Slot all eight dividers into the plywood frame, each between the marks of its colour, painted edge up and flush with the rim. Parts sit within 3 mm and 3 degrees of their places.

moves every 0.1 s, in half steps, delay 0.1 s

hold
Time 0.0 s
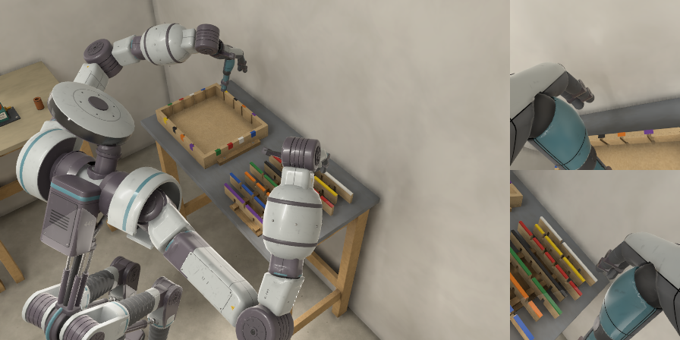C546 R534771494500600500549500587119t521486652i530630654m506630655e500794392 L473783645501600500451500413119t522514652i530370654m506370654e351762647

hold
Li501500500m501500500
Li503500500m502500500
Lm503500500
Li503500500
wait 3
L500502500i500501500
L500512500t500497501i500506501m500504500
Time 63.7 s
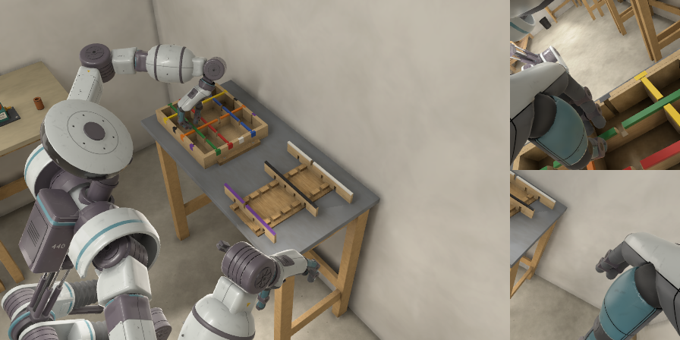C546 R513771406500600500581500559119t521486652i530630654m506630655e440794327 L429823628499600500579501561013t522459652i533425654m510426654e345763643

L540468429500442500500t500500501m499499501e506486497
L545488421500432500500i501499500e500490498
L547498418500430500500e492494499
L546502416498430498500e486498500
L546502416498430498500e480510503
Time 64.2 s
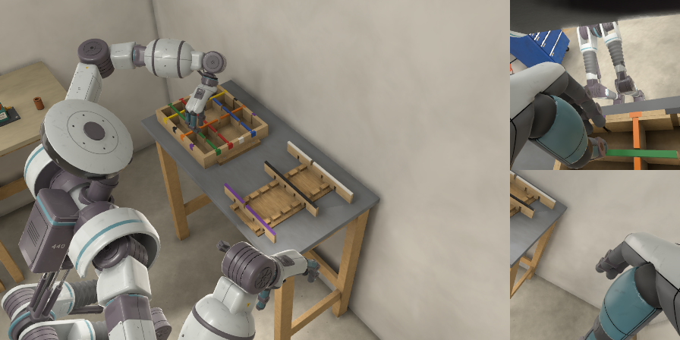C546 R513771406500600500581500559119t521486652i530630654m506630655e440794327 L439815611498600501539500592015t522460653i534424654m509424655e346758642

L545502419498430498500e479520505
L545504419499430496500e478512503
L547502418499428496500e478492499
L546502416499430496500e487476494
L546502416499430496500e495480495
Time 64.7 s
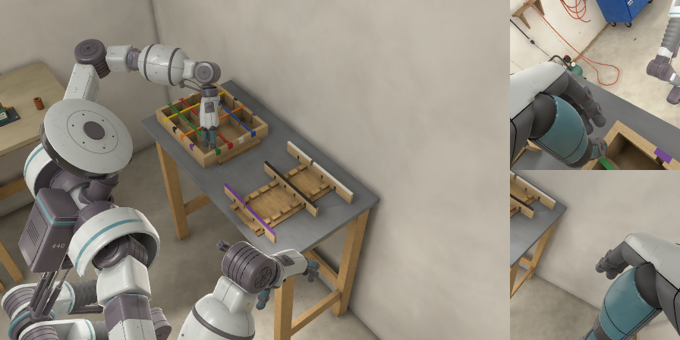C546 R513771406500600500581500559119t521486652i530630654m506630655e440794327 L451815589498600500475499597015t522460653i534424654m509424655e342758642

L544502417499430496500e505486495
L543500421497434496500e513470492
L538502428497440496500e524446482
L537502434499446496500e531428475
L533502438501450496500e538422468
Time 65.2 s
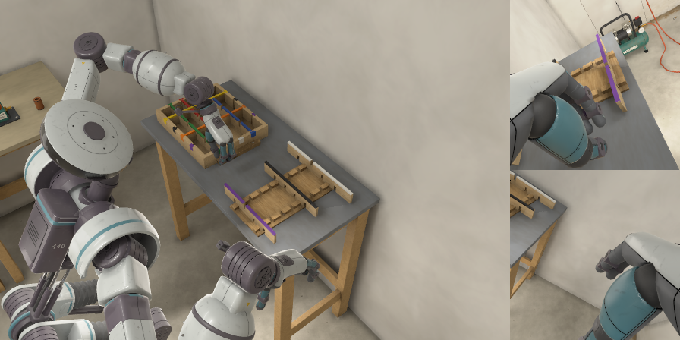C546 R512770406500600500581500559119t521486652i530630654m506630655e440794327 L463816568498600499424499565015t522460653i534424654m509424655e346749639

L530500441502452498500e546430467
L530502443500454498500e555456474
L532502445500454498500e566482482
L532504445502452498500e581502484
L535502436502446498500e599516483
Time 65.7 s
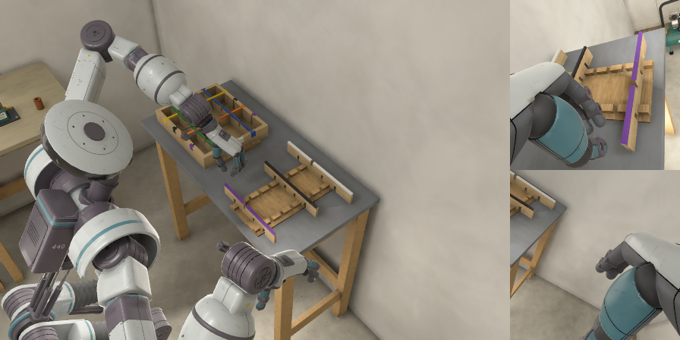C546 R512771406500600500581500559119t521486652i530630654m506630655e440794327 L471816552499600498404499526015t522460653i534424654m509424655e360734632

L542502427502440498500e627530473
L547502420502434498500e647526456
L548502416502432500500e657498424
L543502421502436500500e642478408
L536500432504446499500e621496419
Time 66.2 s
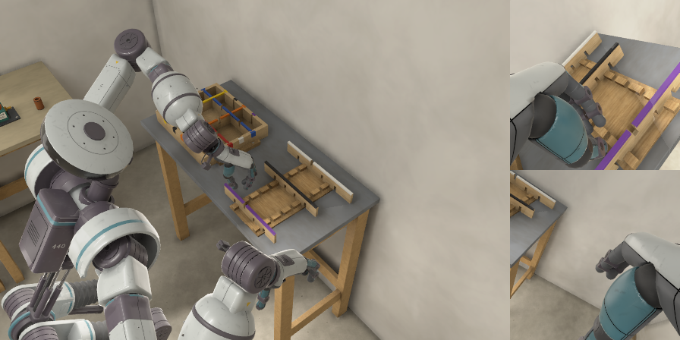C546 R513771406500600500581500559119t521486652i530630654m506630655e440794327 L482816533500600498404499471015t522460653i534424654m509424655e393738621

L527500450504460499500e594516440
L519502465502472500500
L511502480502482500500
hold
hold
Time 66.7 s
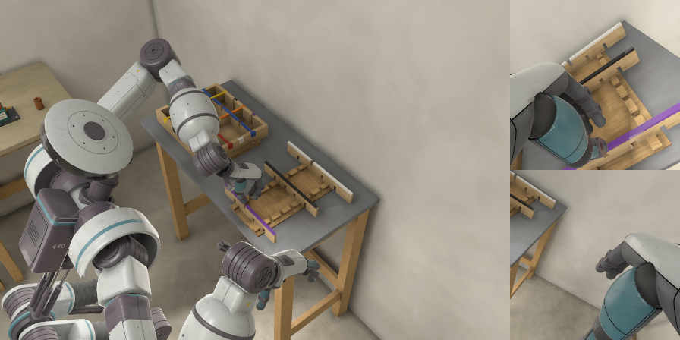C546 R513771406500600500581500559119t521486652i530630654m506630655e440794327 L488816521500600499420500440015t522460653i534424654m509424655e414738606

hold
L500502502
L500512500
L500524498
L502534498498502498500
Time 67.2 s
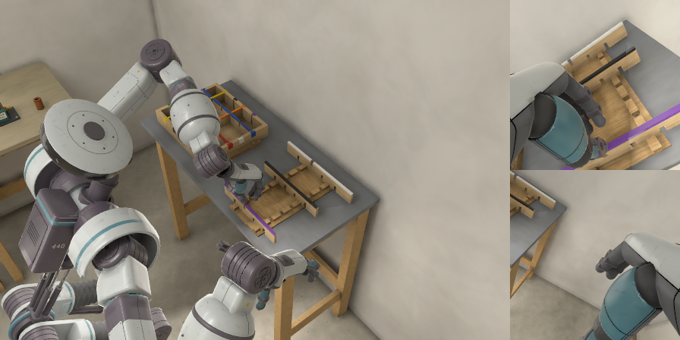C546 R513771406500600500581500559119t521486652i530630654m506630655e440794327 L488817521500600500420500440015t522460653i534424654m509424655e415739605

L502538498
L500538500
L498536500e510514497
L500530500
L500522498
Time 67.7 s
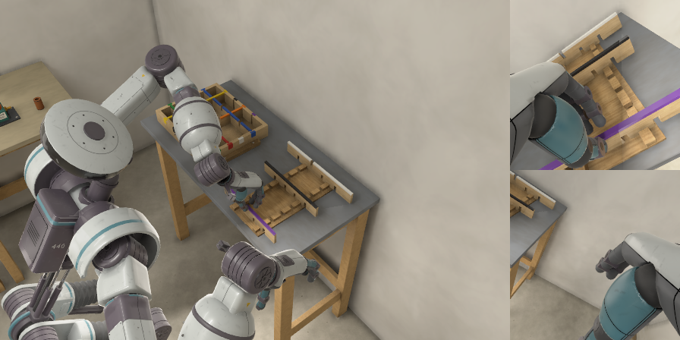C546 R513771406500600500581500559119t521486652i530630654m506630655e440794327 L488827521501600499420500440015t522460653i534424654m509424655e418744606

L500516500
L500510500
L500506500
hold
hold
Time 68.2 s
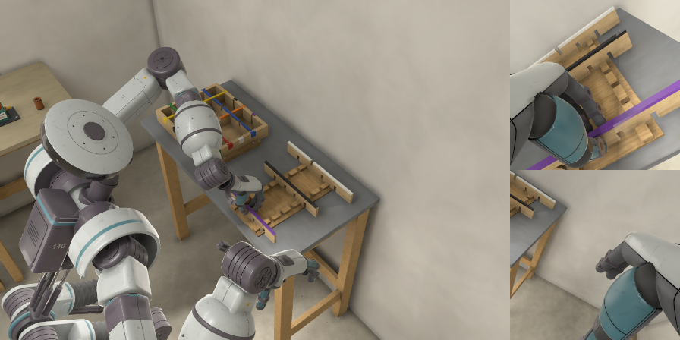C546 R513771406500600500581500559119t521486652i530630654m506630655e440794327 L488831521501600499420500440015t522460653i534424654m509424655e419746606

hold
Lt500496500i500503500m500504500
Lt500495500i500504500m500506500
Lt500495500i500505500
Lt500495500i500505500m500506500
Lt499500500i500505500m500501499
